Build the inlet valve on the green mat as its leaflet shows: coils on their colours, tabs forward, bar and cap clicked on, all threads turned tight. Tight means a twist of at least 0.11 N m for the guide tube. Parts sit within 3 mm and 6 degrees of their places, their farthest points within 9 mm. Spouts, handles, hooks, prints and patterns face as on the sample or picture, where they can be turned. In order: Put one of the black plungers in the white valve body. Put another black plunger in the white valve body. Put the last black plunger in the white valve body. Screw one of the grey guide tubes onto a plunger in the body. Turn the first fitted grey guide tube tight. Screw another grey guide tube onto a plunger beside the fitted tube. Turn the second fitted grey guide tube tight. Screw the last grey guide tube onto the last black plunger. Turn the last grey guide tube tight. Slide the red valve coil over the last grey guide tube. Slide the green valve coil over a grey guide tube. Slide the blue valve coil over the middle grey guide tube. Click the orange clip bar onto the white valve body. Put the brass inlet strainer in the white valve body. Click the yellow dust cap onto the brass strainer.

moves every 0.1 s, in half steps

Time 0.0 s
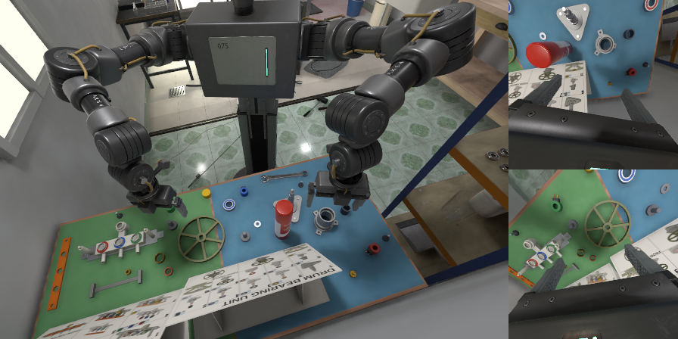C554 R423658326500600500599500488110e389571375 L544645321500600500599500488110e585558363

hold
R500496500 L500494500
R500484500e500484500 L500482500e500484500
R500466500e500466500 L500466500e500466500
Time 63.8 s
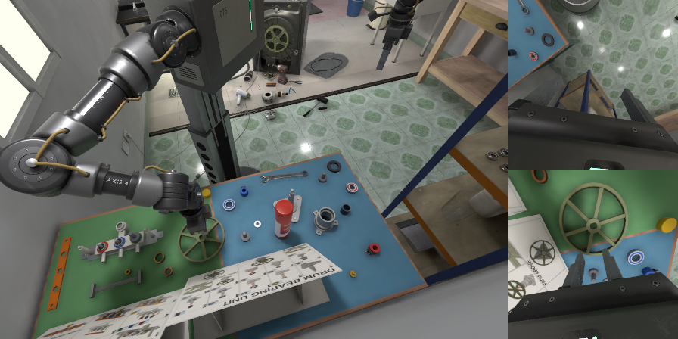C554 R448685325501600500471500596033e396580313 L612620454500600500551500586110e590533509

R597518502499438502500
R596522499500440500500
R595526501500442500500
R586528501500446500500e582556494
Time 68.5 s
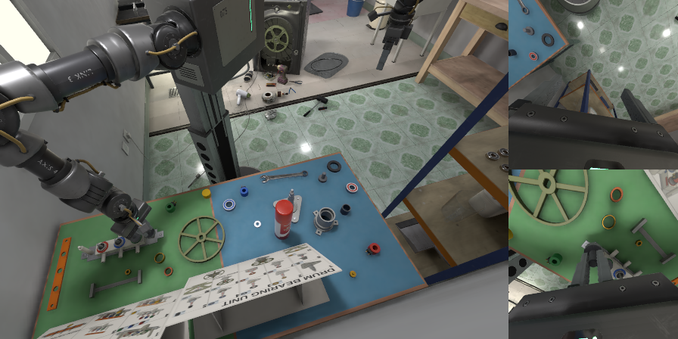C554 R394684322500600500468500405014e385552320 L612620454500600500551500586110e590534509

R398502495500434500500
R400506496500434500500
R402508497500436500500
R411512497499442502500
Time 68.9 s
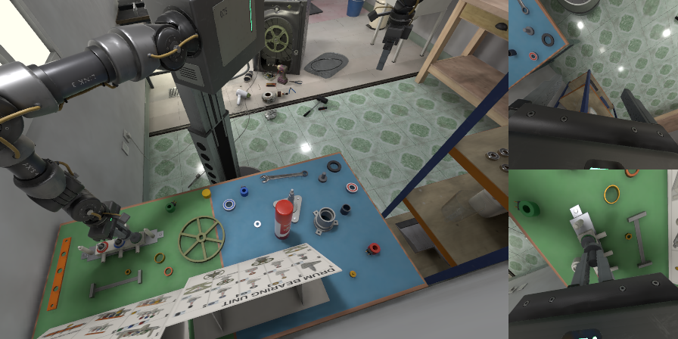C554 R373685321500600500515500401014e385553320 L612620454500600500551500586110e590534509

R424518498499450502500
R446524498500464500500
R468524501500480500500
R487518500500492500500
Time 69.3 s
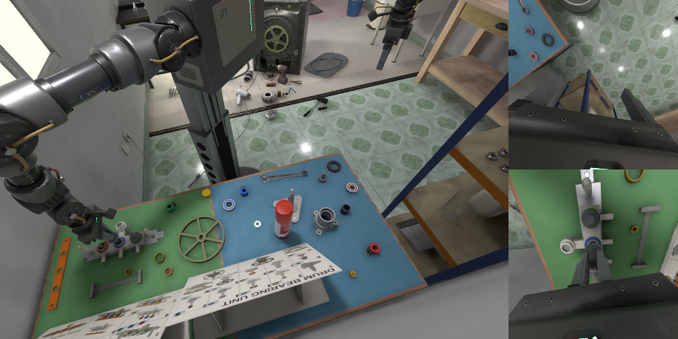C554 R361689321500600500541500409014e385561319 L612620454500600500551500586110e590534509

R496510500
hold
hold
hold
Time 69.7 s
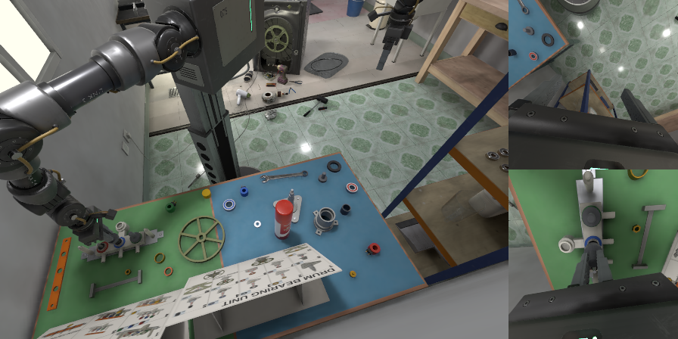C554 R361690321500600500541500409014e385563318 L612620454500600500551500586110e590533509

R500500500500498500500
hold
R500500500500500500500
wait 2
R501500503
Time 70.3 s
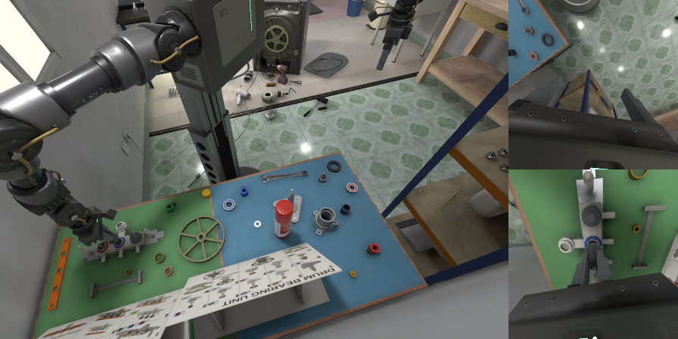C554 R361690321500600500542500409014e385563318 L612620454500600500551500586110e590533509

R499502502
R499506502
R500510500
R500512500
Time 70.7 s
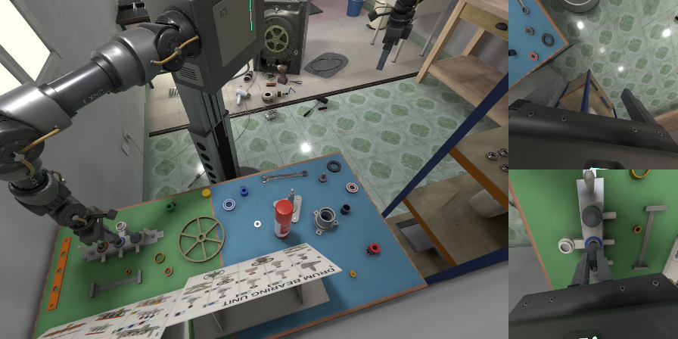C554 R361692321500600500542500409014e385564318 L612620454500600500551500586110e590533509

R500512500
R500512500
R500510500
R500510500
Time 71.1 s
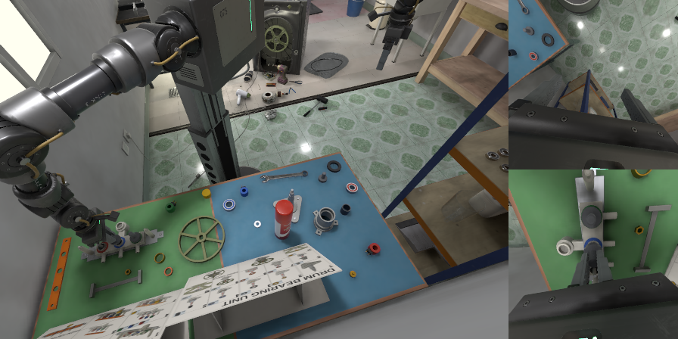C554 R361694321500600500542500409014e385566318 L612620454500600500551500586110e590534509

R499512502
R499512502
R500512500
R500510500
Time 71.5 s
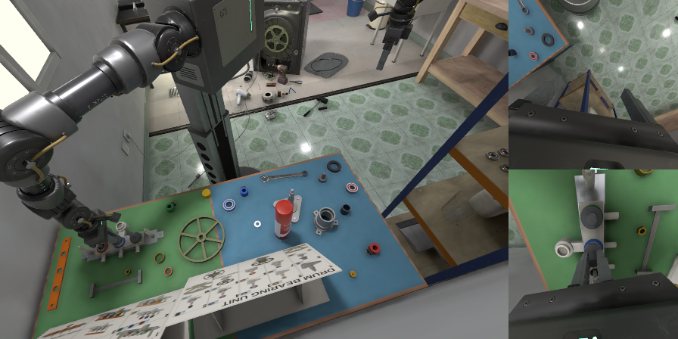C554 R361697321500600500542500409014e385569318 L612620454500600500551500586110e590533509

R500510500
R500512500
R500510500
R500506500
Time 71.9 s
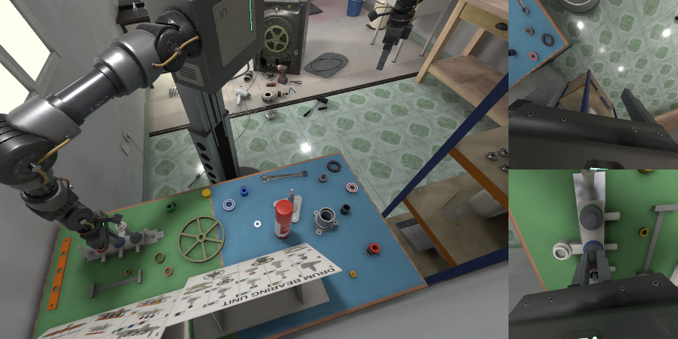C554 R361699321500600500542500409014e385571318 L612620454500600500551500586110e590534509

hold
hold
hold
R500502500500544500500
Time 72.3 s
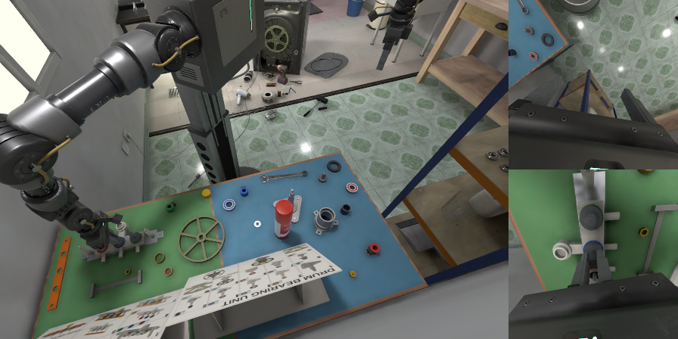C554 R361699321500600500540500408014e385572318 L612620454500600500551500586110e590534509

R500502500500588500500
R500502500500608500500
R499502502500610500500
R499502502500610500500
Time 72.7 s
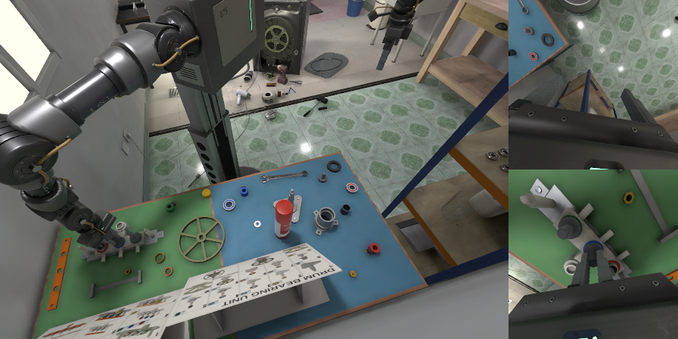C554 R361699321500600500466500406014e385572318 L612620454500600500551500586110e590534509

R499502502500610500500
R499502502500610500500
R499502502500612500500
R499502502500612500500
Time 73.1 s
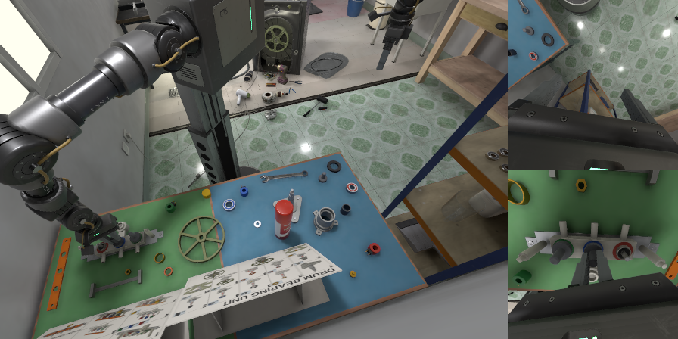C554 R361699321500600500410500457014e385572318 L612620454500600500551500586110e590534509

R499502502500612500500
R501502503500612500500
R501502503500610500500
R501502503500612500500
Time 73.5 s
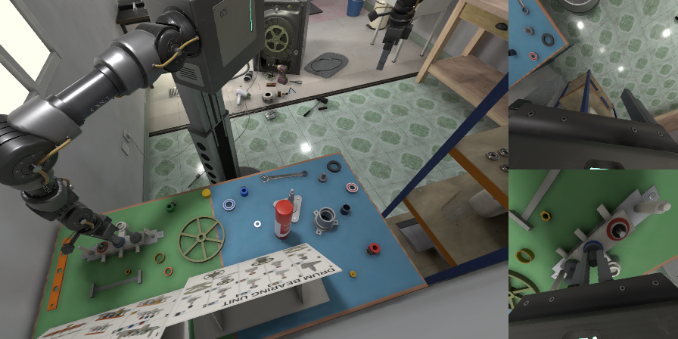C554 R361699321500600499406500535014e385572318 L612620454500600500551500586110e590533509

R501502503500612500500
R501502503500610500500
R501502503501610498500
R501502503501610498500
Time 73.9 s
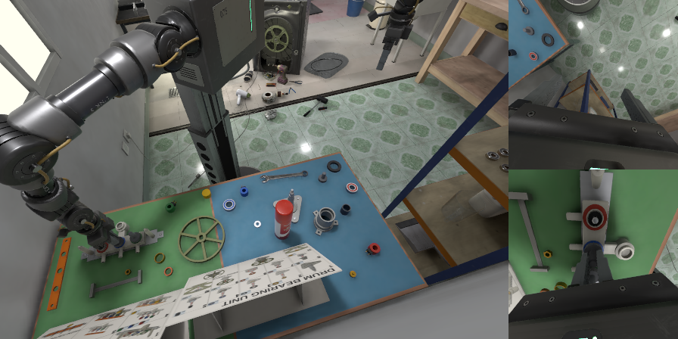C554 R361699321500600500458500591014e385572318 L612620454500600500551500586110e590534509

R501502503500612500500
R501502503500612500500
R501502503501610498500
R501502503501610498500
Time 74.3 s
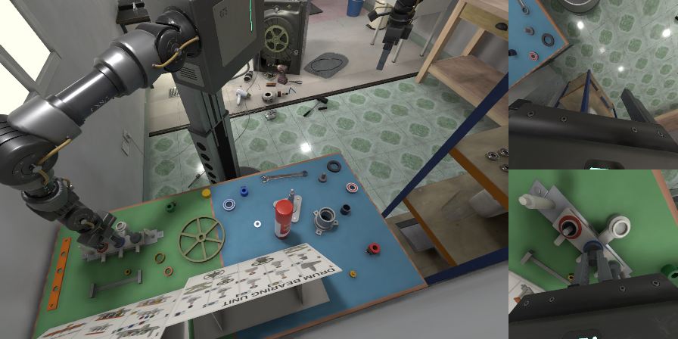C554 R361699321500600500535500594014e386572318 L612620454500600500551500586110e590533509

R501502503500610500500
R502502501500610500500
R502502501501610498500
R502502501500612500500
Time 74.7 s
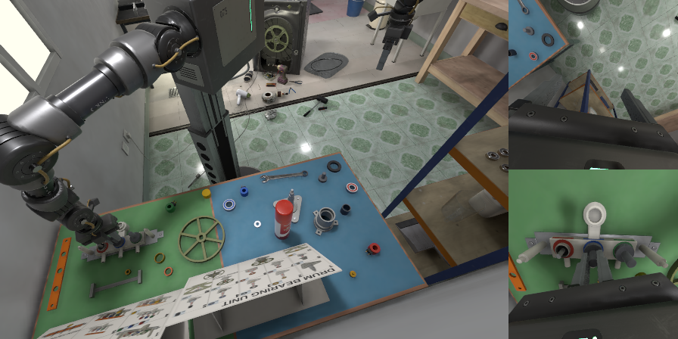C554 R361699321500600500591500541014e386572318 L612620454500600500551500586110e590534509

R502502501500604500510
R502502501500562500509
R502502501500514500500
R500500500500456500500
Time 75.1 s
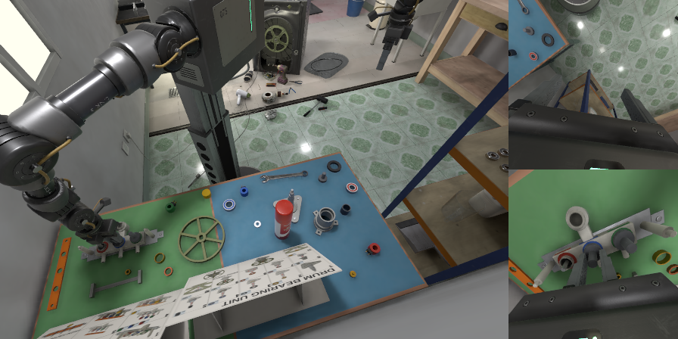C554 R361700321500600500600500510023e386572318 L612620454500600500551500586110e590534509

R499498502500414500500
R500498500500392500500
R500500500500390500500
R498500499500392500500
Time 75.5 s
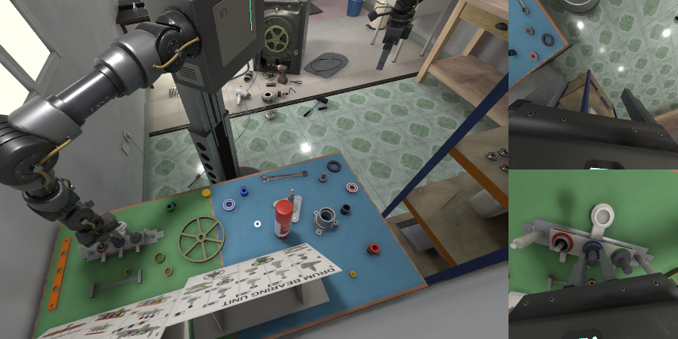C554 R361700321500600500566500575023e386572318 L612620454500600500551500586110e590533509

R500500500500390500500
R500500500500390500500
R500500500500390500500
R500500500500388500500
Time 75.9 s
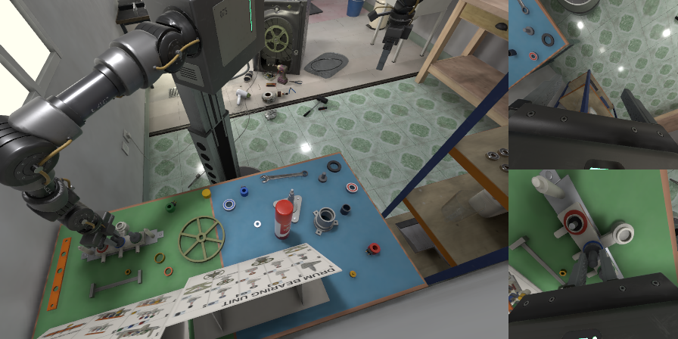C554 R361700321500600500494500600023e386572318 L612620454500600500551500586110e590533509

R502500501500390500500
R502500501500390500500
R499498502500390500500
R500498500500390500500
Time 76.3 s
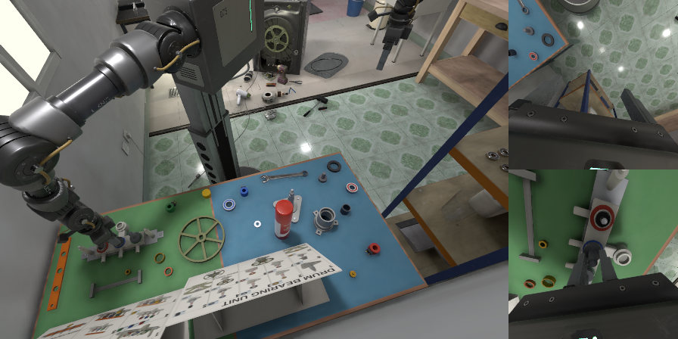C554 R361699321500600500424500566023e386572318 L612620454500600500551500586110e590533509

R500500500500390500500e496498503
R500500500500390500500
R503500499500392500500
R497498501500390500500
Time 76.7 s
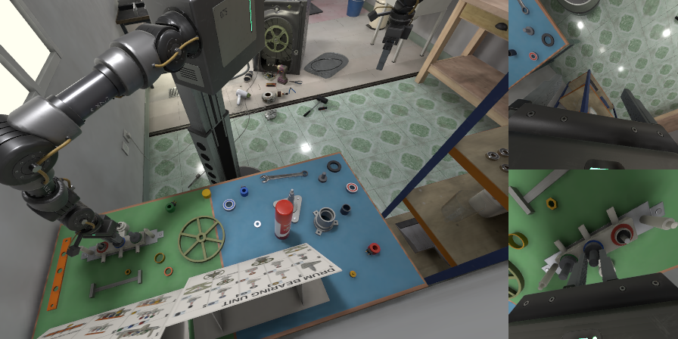C554 R361700321500600500400500493023e385572318 L612620454500600500551500586110e590534509

R499500502500390500500
R500500500500388500500
R500500500500396500477
R498500499500428500500
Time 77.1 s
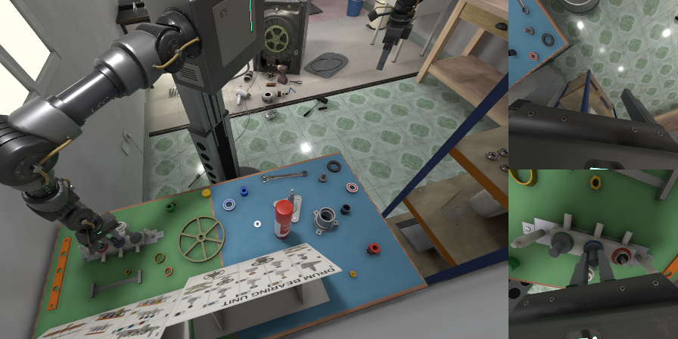C554 R361699321500600500432500427015e386572318 L612620454500600500551500586110e590534509

R500500500500464500500
hold
hold
hold
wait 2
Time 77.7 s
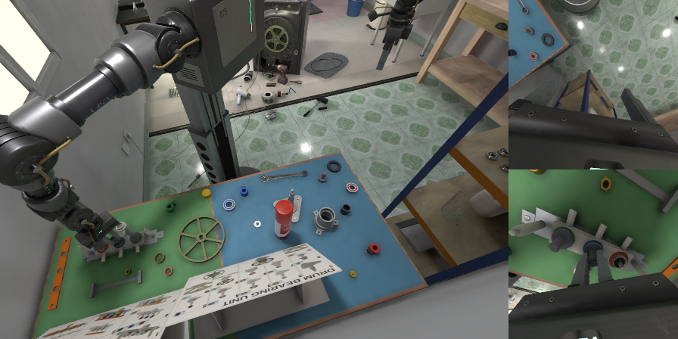C554 R361699321500600500439500421014e386572318 L612620454500600500551500586110e590534509

R502500501500544500500
R502500501500588500500
R502500501500610500500
R502500501500614500500
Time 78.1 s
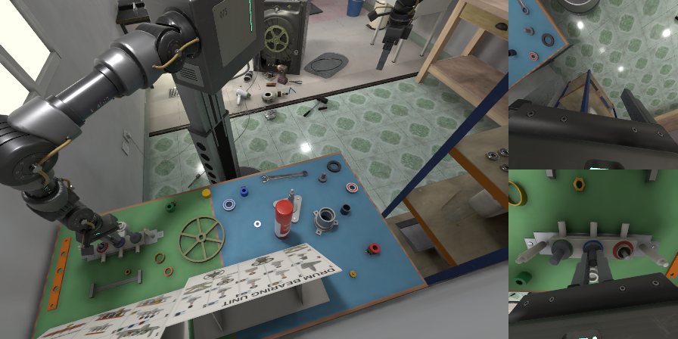C554 R361700321500600500408500460014e386572318 L612620454500600500551500586110e590534509

R502500501500612500500
R502500501500612500500
R502500501500612500500
R500500500500612500500
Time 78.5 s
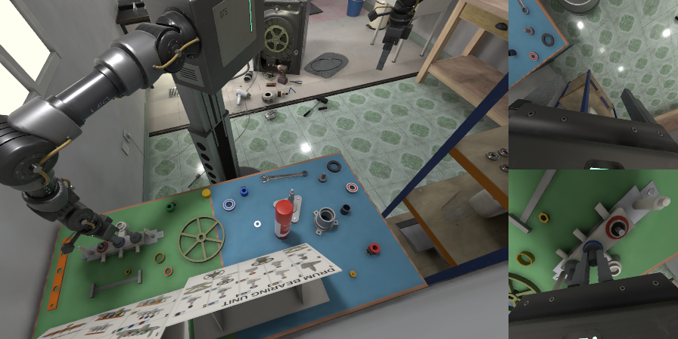C554 R361700321500600500408500539014e386572318 L612620454500600500551500586110e590534509

R500500500500612500500
R500500500500612500500
R500500500500612500500
R500500500500614500500
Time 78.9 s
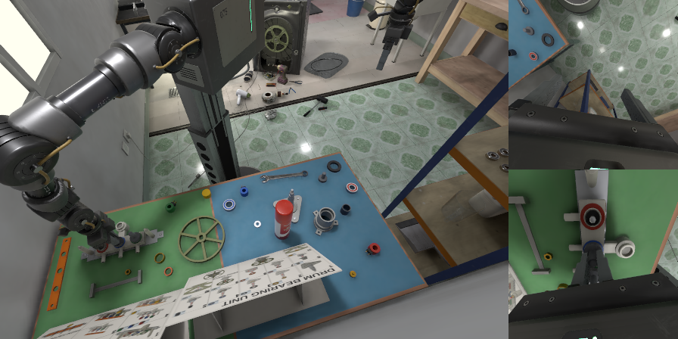C554 R361700321500600500464500593014e386572318 L612620454500600500551500586110e590534509

R500500500500612500500
R500500500500612500500
R499500502500612500500
R499500502500612500500
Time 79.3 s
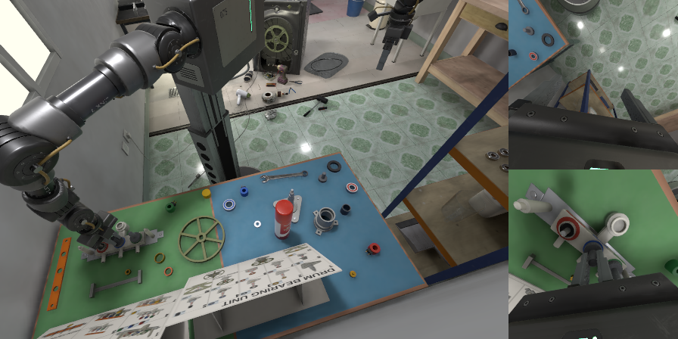C554 R361700321500600500542500591014e386572318 L612620454500600500551500586110e590534509

R501500503500612500500
R501500503500612500500
R501500503500612500500
R501500503500604500510
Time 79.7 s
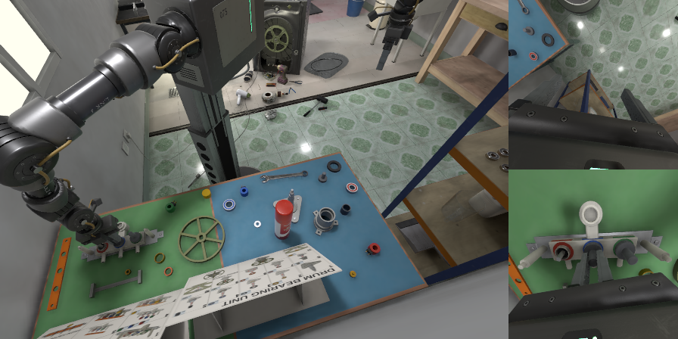C554 R361700321500600500595500533014e386572318 L612620454500600500551500586110e590534509

R501500503500564500509
R501500503500516500500
R500500500500456500500
R500500500500414500500
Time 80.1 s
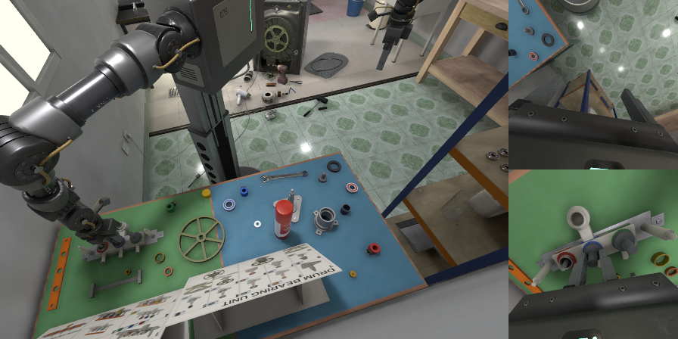C554 R361700321500600500598500517023e386572318 L612620454500600500551500586110e590534509

R500500500500394500500
R500500500500392500500
R500500500500390500500
R500500500500390500500
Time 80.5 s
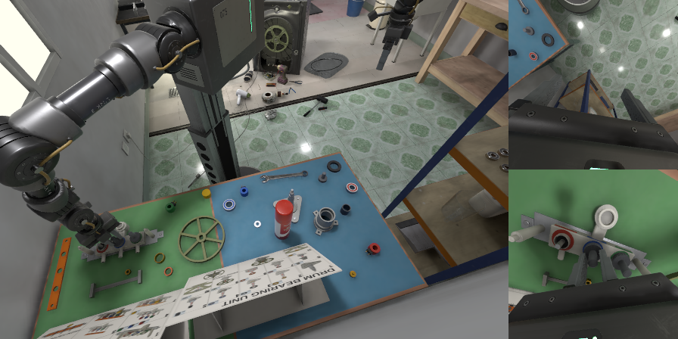C554 R361700321500600500558500581023e386573318 L612620454500600500551500586110e590534509

R500500500500390500500
R502500501500390500500
R500500500500390500500e495498504
R500498500500390500500
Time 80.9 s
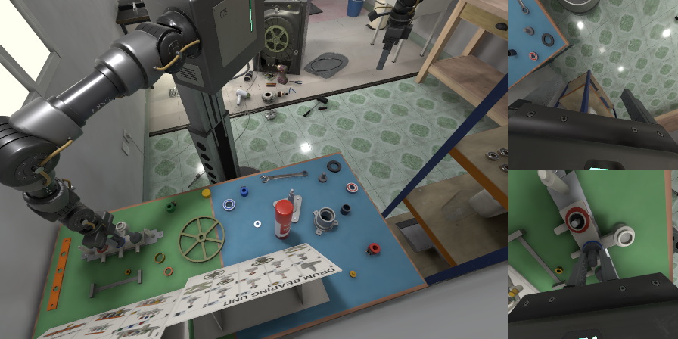C554 R361700321500600500485499599023e386572318 L612620454500600500551500586110e590534509

R501500498498386499500
R496500503500386500500
R499500502500390500500
R502500501500392500500
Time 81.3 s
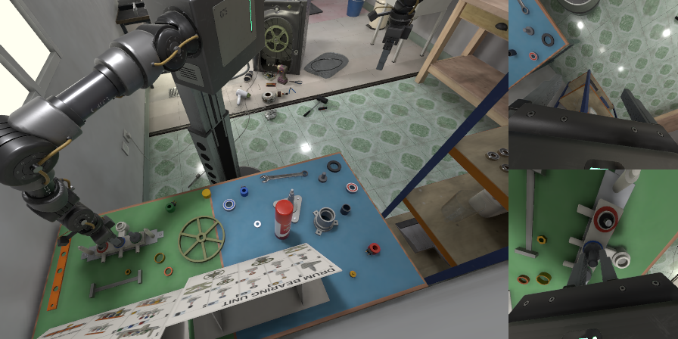C554 R361700321500600500419500558023e385572318 L612620454500600500551500586110e590534509

R502500501498390499500
R500498500500390500500
R500498500500388500500
R500500500500390500500
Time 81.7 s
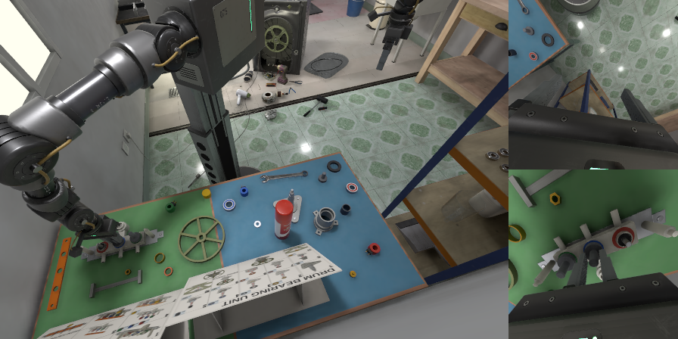C554 R361700321500600500402500483023e385572318 L612620454500600500551500586110e590534509

R500500500500390500500
R500500500500396500477
R500500500498428499500
R499500502500464500500
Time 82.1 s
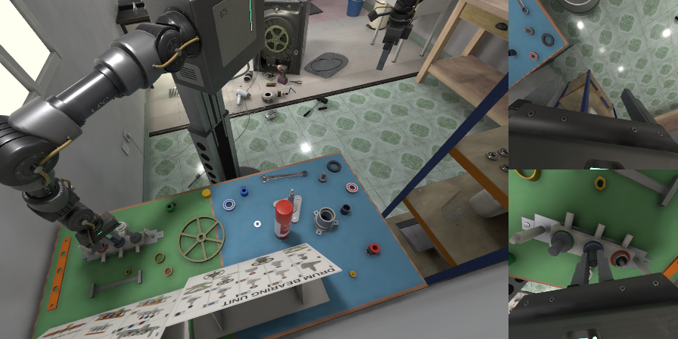C554 R361700321500600500435500424014e386572318 L612620454500600500551500586110e590534509

R501500503500488500500
hold
hold
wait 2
R502500501500544500500
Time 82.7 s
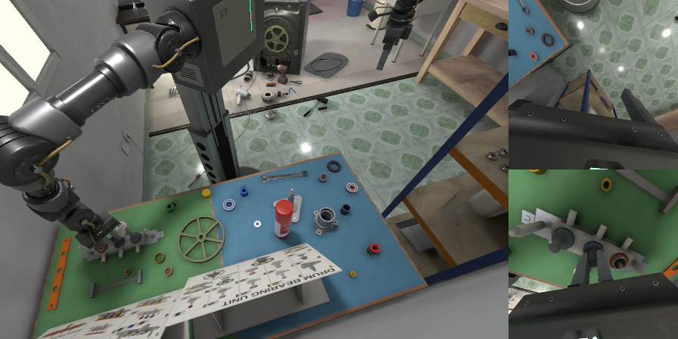C554 R361700321500600500439500421014e386572318 L612620454500600500551500586110e590534509

R502500501500586500500
R501500503500606500500
R501500503500608500500
R501500503500610500500
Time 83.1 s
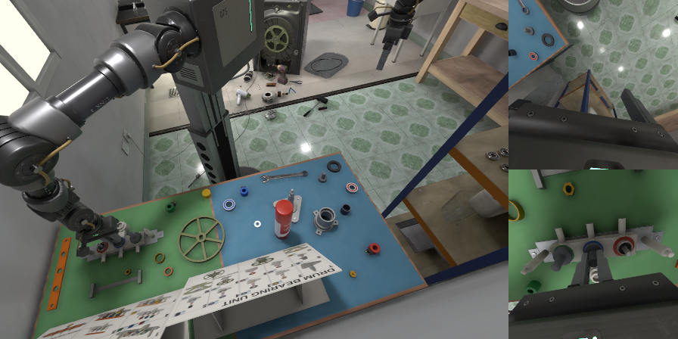C554 R361700321500600500403500475014e386572318 L612620454500600500551500586110e590534509

R501500503500610500500
R501500503501610498500
R502500501500610500500
R502500501500610500500
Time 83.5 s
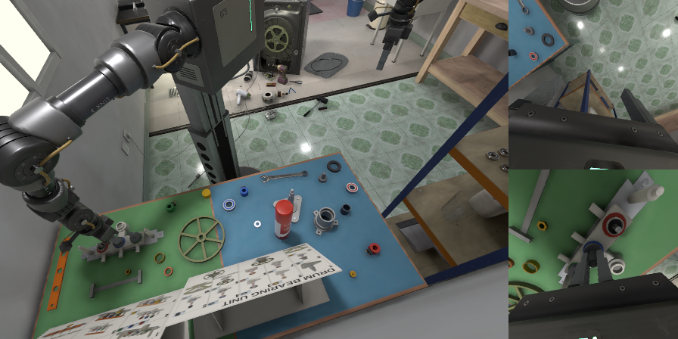C554 R361700321500600500414500551014e386572318 L612620454500600500551500586110e590534509

R502500501500608500500
R502500501500608500500
R502500501501606498500
R502500501500608500500
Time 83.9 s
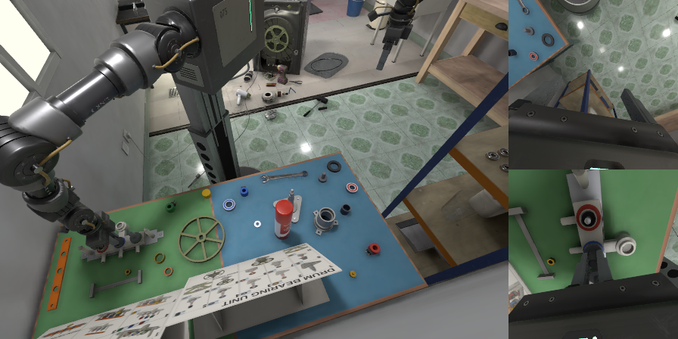C554 R361700321500600500474500597014e386572318 L612620454500600500551500586110e590534509

R502500501500608500500
R502500501500608500500
R502500501500608500500
R502500501500608500500
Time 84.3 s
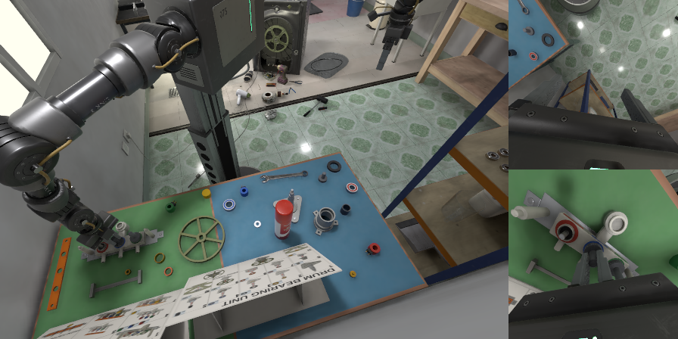C554 R361700321500600500549500587014e386572318 L612620454500600500551500586110e590534509

R502500501500604500500
R499500502500592500500
R500500504500574500500
R500500504500552500500
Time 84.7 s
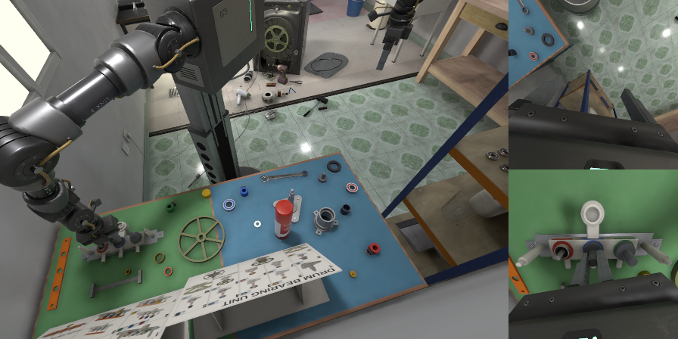C554 R361700321500600500591500541014e386572318 L612620454500600500551500586110e590534509

R501500503501534498500
R502500501500518500500
R502500501
hold
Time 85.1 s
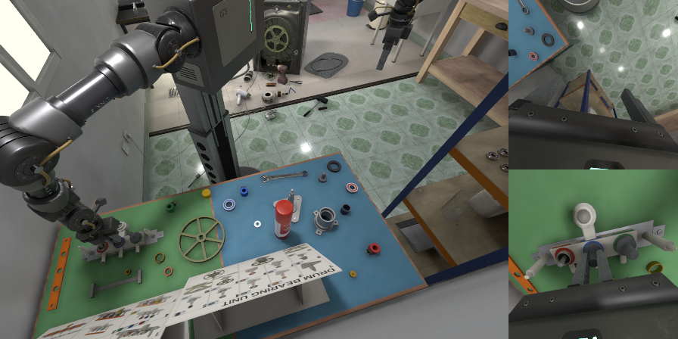C554 R361700321500600500597500526014e386573318 L612620454500600500551500586110e590534509

hold
R502500501500522500500
R502500501500540500500
R502500501500540500500
